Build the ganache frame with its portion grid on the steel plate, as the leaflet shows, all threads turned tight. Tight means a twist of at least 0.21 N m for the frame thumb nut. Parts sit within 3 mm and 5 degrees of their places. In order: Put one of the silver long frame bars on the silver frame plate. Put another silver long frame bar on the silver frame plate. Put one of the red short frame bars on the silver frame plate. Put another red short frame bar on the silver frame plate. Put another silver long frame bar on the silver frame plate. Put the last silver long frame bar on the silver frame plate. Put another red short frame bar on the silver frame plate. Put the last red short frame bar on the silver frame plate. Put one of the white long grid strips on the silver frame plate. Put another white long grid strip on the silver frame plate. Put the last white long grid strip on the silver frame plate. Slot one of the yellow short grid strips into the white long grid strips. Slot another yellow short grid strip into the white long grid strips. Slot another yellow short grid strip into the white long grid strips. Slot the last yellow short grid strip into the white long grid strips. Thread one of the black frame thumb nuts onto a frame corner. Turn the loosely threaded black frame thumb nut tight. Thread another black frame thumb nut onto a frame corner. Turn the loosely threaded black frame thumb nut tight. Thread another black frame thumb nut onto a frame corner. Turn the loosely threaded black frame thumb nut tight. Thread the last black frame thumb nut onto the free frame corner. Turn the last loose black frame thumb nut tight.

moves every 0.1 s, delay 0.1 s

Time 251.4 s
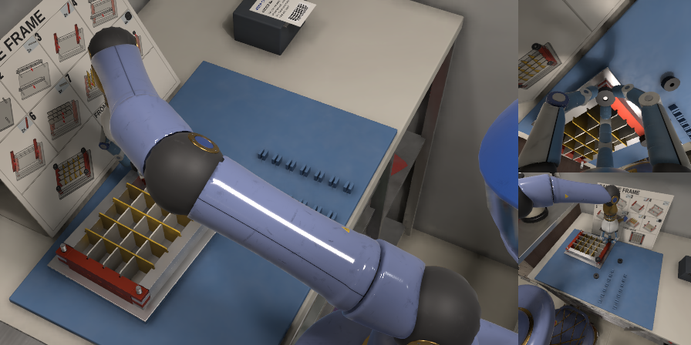C550 R442758466500600500596500473025t500480646i518511647m484512647e475679394

Rt500498499i501501499m498500499
R501500500500501500500t500497499i501502499m497501499
Rt500495500i504503499m495502500
Ri504502500
R499500500500493500500i503501500m497501500e499502499
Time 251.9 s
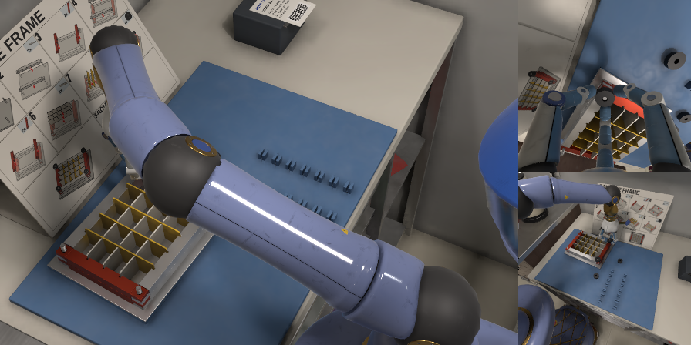C550 R443758466499600500587500450034t500475646i521513646m479513646e475680393

R499500500500471500500
R500500499500451499500
R500499500500442500500
R500499500500442500500e505492503
R500499500500441500500
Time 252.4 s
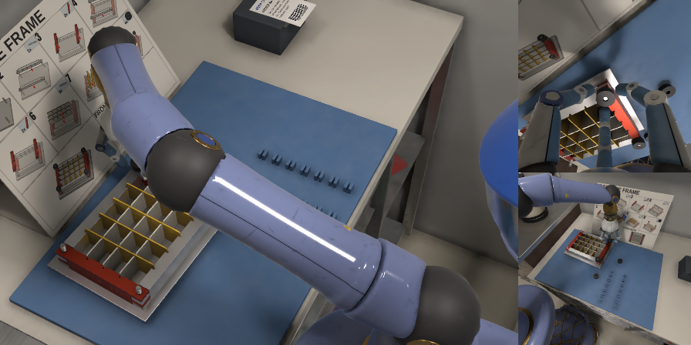C550 R442758466500600500598500518037t500474646i523513647m477514646e477677395

R501500499500441499500
R501500500500441500500
R500499500500441500500e507492505
R500499500500441500500
R500500499499441499500
